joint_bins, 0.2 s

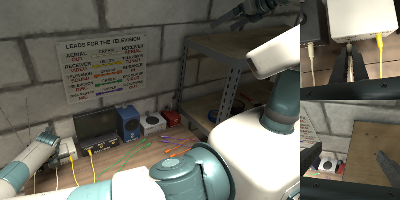R joints 2 126 33 120 105 -53 -127, 551 -329 621, 79 14 -59, 7 -99 -14, 128. L joints 59 66 -75 100 -121 57 40, 656 460 43, 44 -1 -90, -1 -100 0, 11. Torso joints 811. Base. Camera -127 425 817, 74 -43 -52, -48 -87 3

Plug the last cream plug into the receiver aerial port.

128 128 128 128 128 128 128 255 129 126 128 125 129 128 126 0 128 128 128 128
